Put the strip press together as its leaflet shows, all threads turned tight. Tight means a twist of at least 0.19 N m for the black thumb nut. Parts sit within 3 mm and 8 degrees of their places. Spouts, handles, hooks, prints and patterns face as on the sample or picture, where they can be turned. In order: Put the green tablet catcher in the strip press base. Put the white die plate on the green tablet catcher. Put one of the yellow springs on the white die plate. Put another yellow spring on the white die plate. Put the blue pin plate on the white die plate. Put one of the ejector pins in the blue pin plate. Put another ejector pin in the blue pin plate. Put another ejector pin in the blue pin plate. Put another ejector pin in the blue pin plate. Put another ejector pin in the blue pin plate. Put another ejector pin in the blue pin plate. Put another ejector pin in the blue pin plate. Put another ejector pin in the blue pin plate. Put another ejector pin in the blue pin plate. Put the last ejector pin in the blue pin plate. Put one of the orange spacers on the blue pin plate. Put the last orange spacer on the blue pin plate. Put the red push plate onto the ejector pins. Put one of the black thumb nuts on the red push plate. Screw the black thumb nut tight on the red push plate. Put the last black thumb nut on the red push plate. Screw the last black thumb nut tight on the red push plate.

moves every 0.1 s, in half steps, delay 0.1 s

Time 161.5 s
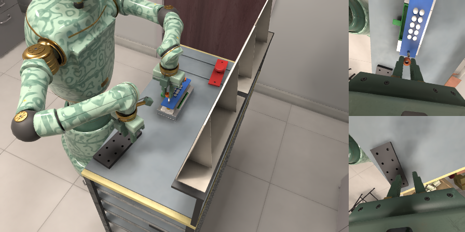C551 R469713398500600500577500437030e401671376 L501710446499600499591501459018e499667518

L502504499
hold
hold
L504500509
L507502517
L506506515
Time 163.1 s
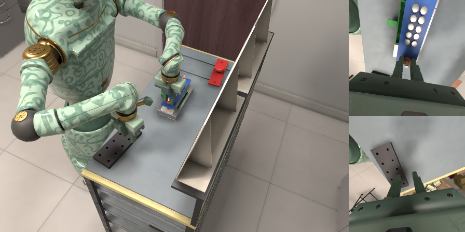C551 R469713398500600500577500437030e401671376 L503720448499600498591500459018e502675521

L498502501500500500512
hold
hold
hold
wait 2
L502488503
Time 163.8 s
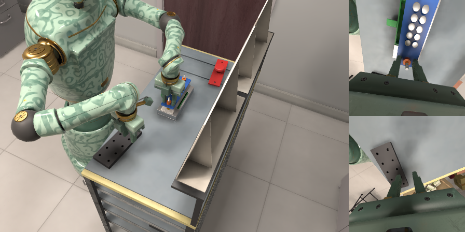C551 R469713398500600500577500437030e401671376 L502721448499600498591500459030e502675521

L507476510
L523468528500498500500
L541468547
L557470565500498500500
L566472574500496500540
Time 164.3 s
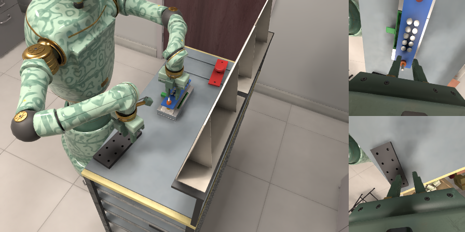C551 R469713398500600500577500437030e401671376 L509715456499600498591500460030e507671530

L568476577500496500540e527496564
L569480578503496500540e521500564
L567486580
L570490580500498500500
L570496580500496500500
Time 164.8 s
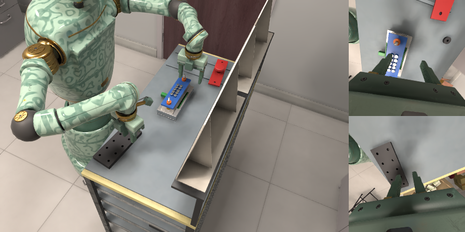C551 R469713398500600500577500437030e401671376 L528709477500600499593500462075e513670548

L569502581
L567508580502498499500
L569514578502496499500
L568524577
L565534576500498500500
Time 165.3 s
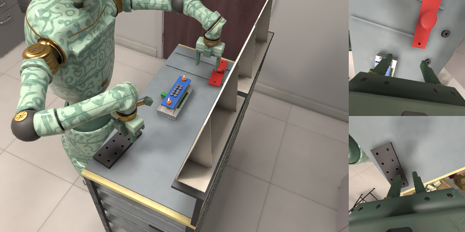C551 R469713398500600500577500437030e401671376 L547711498500600499594500466075e514674562

L560546573502496499500
L554552565
L544554550
L533550538500498500500
L520538525
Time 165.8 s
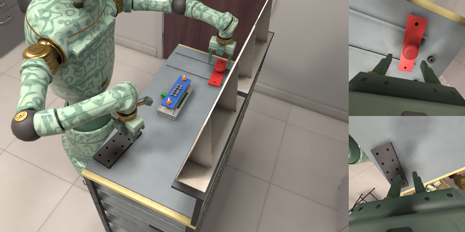C551 R469713398500600500577500437030e401671376 L562725515500600499595500467075e514682568

L509524513
L504510505
hold
hold
hold
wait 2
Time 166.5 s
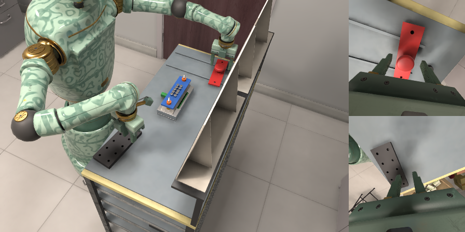C551 R469713398500600500577500437030e401671376 L564729517500600499595500468075e514684568

L497498500
hold
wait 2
L500510507
L501520512
L501526512
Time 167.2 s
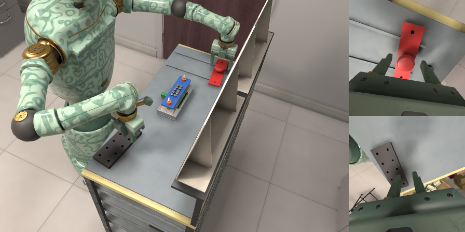C551 R469713398500600500577500437030e401671376 L564731518500600499595500468075e513685569

L500528507499498498500
L500526503
L498522501
L498516501
L498510501
